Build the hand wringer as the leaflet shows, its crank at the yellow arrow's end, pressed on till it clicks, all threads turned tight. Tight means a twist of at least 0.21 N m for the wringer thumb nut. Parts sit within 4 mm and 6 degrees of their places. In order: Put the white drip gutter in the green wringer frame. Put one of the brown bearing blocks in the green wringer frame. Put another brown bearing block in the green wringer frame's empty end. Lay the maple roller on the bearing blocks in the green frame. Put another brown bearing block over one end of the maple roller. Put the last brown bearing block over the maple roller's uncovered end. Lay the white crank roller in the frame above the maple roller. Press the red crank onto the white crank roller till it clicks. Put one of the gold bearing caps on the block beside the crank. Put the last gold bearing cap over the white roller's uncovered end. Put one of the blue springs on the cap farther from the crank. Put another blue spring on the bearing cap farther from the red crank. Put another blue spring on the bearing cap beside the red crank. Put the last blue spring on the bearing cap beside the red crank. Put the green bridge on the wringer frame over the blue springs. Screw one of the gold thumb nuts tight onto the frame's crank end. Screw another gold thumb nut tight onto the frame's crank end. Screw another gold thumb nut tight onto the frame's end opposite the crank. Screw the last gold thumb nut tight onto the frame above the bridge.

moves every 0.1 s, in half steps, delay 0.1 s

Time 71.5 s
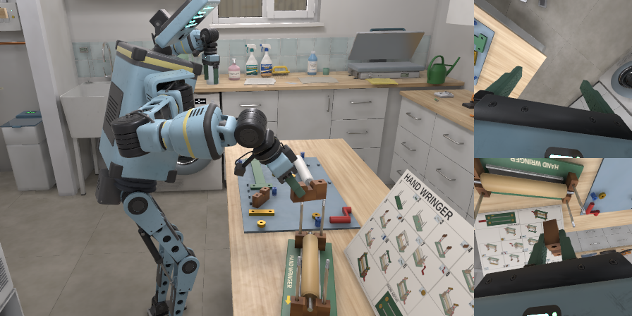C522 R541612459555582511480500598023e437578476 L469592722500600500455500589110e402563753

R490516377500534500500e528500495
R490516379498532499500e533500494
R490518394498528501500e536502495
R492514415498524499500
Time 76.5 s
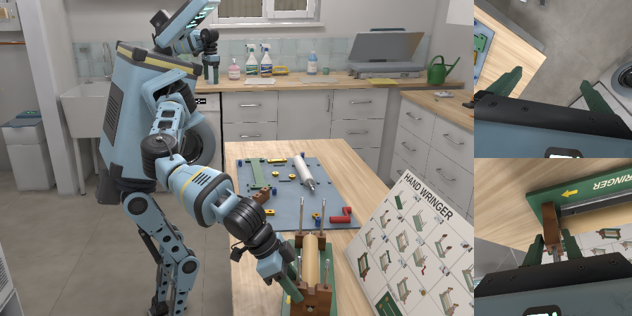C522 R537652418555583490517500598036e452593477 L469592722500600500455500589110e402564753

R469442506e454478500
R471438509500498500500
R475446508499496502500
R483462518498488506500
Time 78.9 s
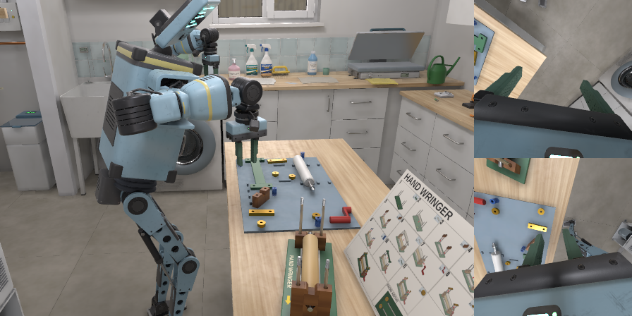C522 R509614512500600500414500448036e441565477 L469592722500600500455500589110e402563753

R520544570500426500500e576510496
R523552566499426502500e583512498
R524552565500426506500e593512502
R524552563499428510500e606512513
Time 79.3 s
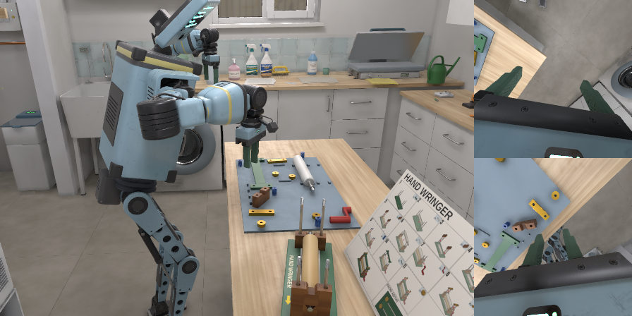C522 R513623527499600499455499411036e457567475 L469592722500600500455500589110e402563753

R523552560496428515500e618520522
R520552557492430521500
R520550555491432525500
R519548551488434530500
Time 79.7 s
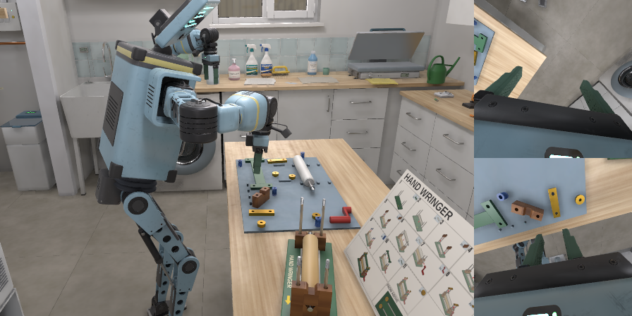C522 R518634541488599493508494400036e482572480 L469591722500600500455500589110e402563753

R520546549485436531500
R518544548483438533500
R518544546483438533500
R518540542483442531500e581544591
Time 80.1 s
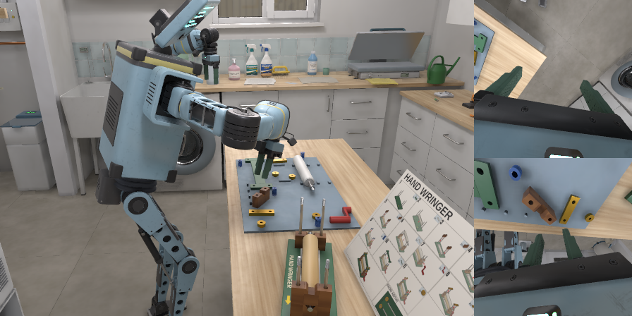C522 R522644551473592473555492417036e508582495 L469592722500600500455500589110e402563753

R517536538487450525500e563532581
R513532526491464518500e543516562
R506534514495480509500e525508538
R503526505
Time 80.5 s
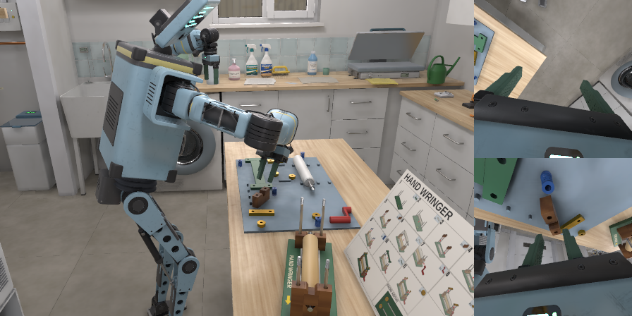C522 R525653560469583453582499443036e522589513 L469592722500600500455500589110e402563753

R500514500500498500500
hold
hold
hold
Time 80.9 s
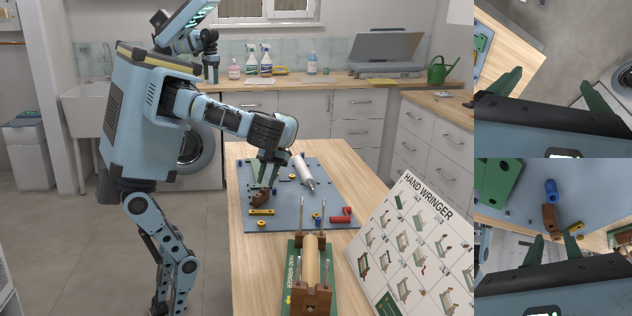C522 R526656560470582451585499447036e523590515 L469592722500600500455500589110e402563753

R500514500500502500500
R500528500
R500534500
R502532501
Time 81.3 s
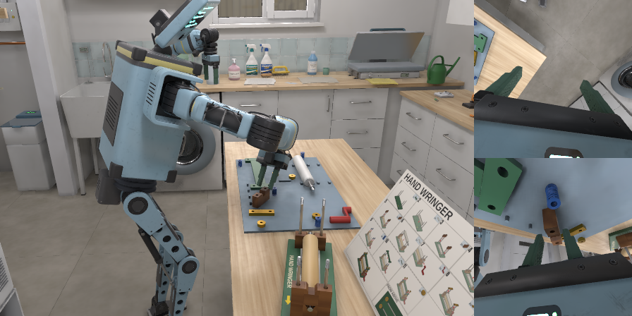C522 R525660560469582451584499446036e523591515 L469592722500600500455500589110e402563753

R500530500
R500524500
R500514500
hold
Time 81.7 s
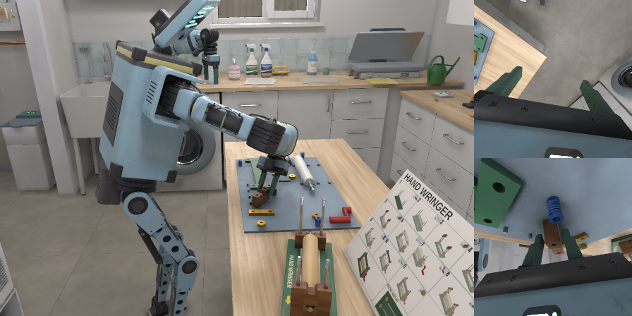C522 R526666560469582451584499446036e523594517 L469592722500600500455500589110e402563753

hold
R500500500500500500464
hold
hold
hold
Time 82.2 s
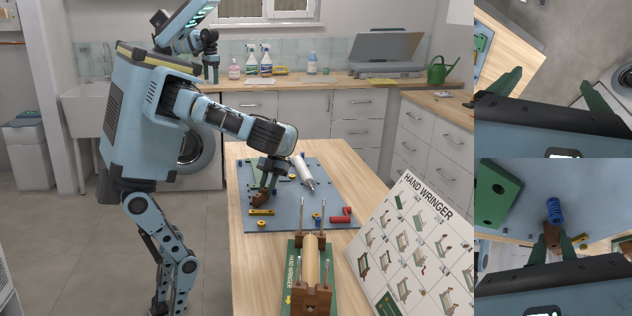C522 R526666560469582451584499446024e523594517 L469592722500600500455500589110e402563753

hold
hold
R501482496500498500500
R503464488500492500500
R509452465500476500500
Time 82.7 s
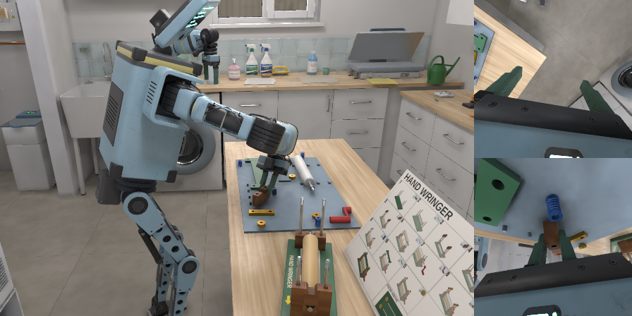C522 R526663560470582451585499447023e523593516 L469592722500600500455500589110e402563753

R516448440500460500500
R522440421500446500500
R527434410500436500500
R528430406498432499500
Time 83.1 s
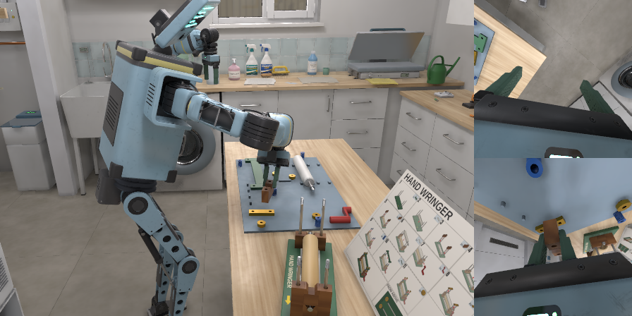C522 R530651546487582444597499477023e518587507 L469592722500600500455500589110e402563753

R528428406498432499500
R528430406500432500500
R529430408500432500500
R529430410498432499500
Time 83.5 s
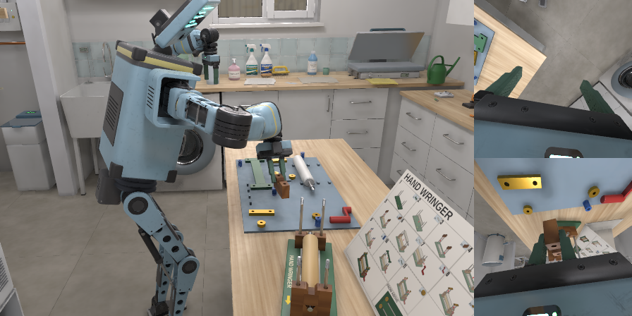C522 R536636526516582446596499527023e499578488 L469592722500600500455500589110e402563753

R529430410498430499500e349478444
R526436412500430500500e347470462
R527444410500428500500e350452480
R526460412498428499500e369450495
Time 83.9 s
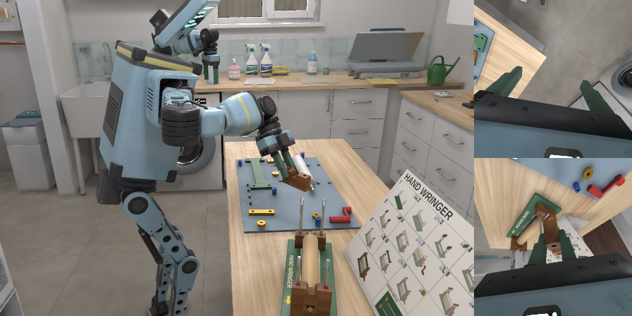C522 R542622507541582460570500571023e467571476 L469592722500600500455500589110e402563753

R526474414498430499500e395450506
R523488423499440498500e429462510
R519496439499452498500e459482507
R512508458501468498500
